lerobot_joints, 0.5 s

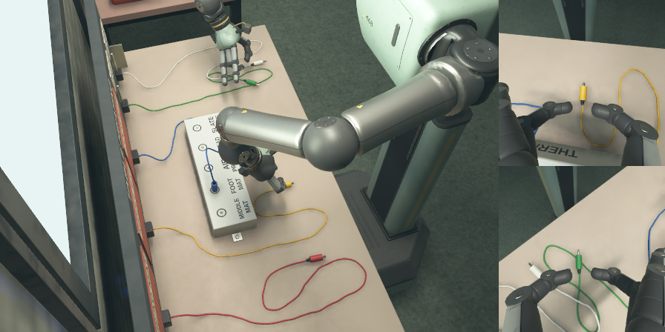R joints 97 68 -123 102 -67 30 73, 368 -333 83, -34 43 -83, 67 73 10, 25, tips 0 -23 129, 23 102 130, 0 20 130, -23 101 130. L joints 93 17 -121 87 -68 36 67, 416 89 77, -54 -8 -84, -2 100 -8, 25, tips 0 22 129, 23 -103 129, 0 -21 131, -23 -103 129. Torso joints 791. Base. Camera 730 797 1225, -18 -54 -82, -95 32 -1
{"right_j1.pos": 96.6, "right_j2.pos": 67.6, "right_j3.pos": -123.2, "right_j4.pos": 101.9, "right_j5.pos": -66.5, "right_j6.pos": 30.2, "right_j7.pos": 72.8, "right_grip.pos": 20, "right_thumb_x.pos": 0.0, "right_thumb_y.pos": -22.6, "right_thumb_z.pos": 129.1, "right_index_x.pos": 23.0, "right_index_y.pos": 101.6, "right_index_z.pos": 130.1, "right_middle_x.pos": 0.0, "right_middle_y.pos": 20.2, "right_middle_z.pos": 130.4, "right_ring_x.pos": -23.0, "right_ring_y.pos": 101.3, "right_ring_z.pos": 130.4, "left_j1.pos": 93.0, "left_j2.pos": 17.1, "left_j3.pos": -120.7, "left_j4.pos": 86.7, "left_j5.pos": -68.0, "left_j6.pos": 36.3, "left_j7.pos": 67.1, "left_grip.pos": 20, "left_thumb_x.pos": 0.0, "left_thumb_y.pos": 22.4, "left_thumb_z.pos": 129.0, "left_index_x.pos": 23.0, "left_index_y.pos": -102.7, "left_index_z.pos": 128.8, "left_middle_x.pos": 0.0, "left_middle_y.pos": -20.6, "left_middle_z.pos": 130.6, "left_ring_x.pos": -23.0, "left_ring_y.pos": -102.7, "left_ring_z.pos": 128.8, "t1.pos": 790.6, "forward.pos": 0.0, "left.pos": 0.0, "turn_left.pos": 0.0}

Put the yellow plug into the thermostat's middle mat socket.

{"right_j1.pos": 95.5, "right_j2.pos": 67.3, "right_j3.pos": -123.7, "right_j4.pos": 100.6, "right_j5.pos": -66.1, "right_j6.pos": 30.2, "right_j7.pos": 71.7, "right_grip.pos": 20, "right_thumb_x.pos": 0.0, "right_thumb_y.pos": -22.4, "right_thumb_z.pos": 128.4, "right_index_x.pos": 23.0, "right_index_y.pos": 103.8, "right_index_z.pos": 128.0, "right_middle_x.pos": 0.0, "right_middle_y.pos": 20.1, "right_middle_z.pos": 130.4, "right_ring_x.pos": -23.0, "right_ring_y.pos": 102.9, "right_ring_z.pos": 128.5, "left_j1.pos": 93.0, "left_j2.pos": 17.1, "left_j3.pos": -120.7, "left_j4.pos": 86.6, "left_j5.pos": -68.0, "left_j6.pos": 36.4, "left_j7.pos": 67.1, "left_grip.pos": 19, "left_thumb_x.pos": 0.0, "left_thumb_y.pos": 22.1, "left_thumb_z.pos": 129.1, "left_index_x.pos": 23.0, "left_index_y.pos": -102.8, "left_index_z.pos": 128.8, "left_middle_x.pos": 0.0, "left_middle_y.pos": -20.2, "left_middle_z.pos": 130.7, "left_ring_x.pos": -23.0, "left_ring_y.pos": -102.8, "left_ring_z.pos": 128.8, "t1.pos": 790.6, "forward.pos": 0.0, "left.pos": 0.0, "turn_left.pos": 0.0}
